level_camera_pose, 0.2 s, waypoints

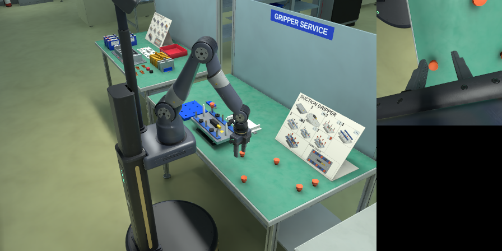R 203 1010 1311, 0 100 1, 73 0 68, 46. Base. Camera 1140, -3 54 84, 100 5 0
R551752578500600501573500568046 B500500500

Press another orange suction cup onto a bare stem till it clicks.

R553758566496600496573506568046
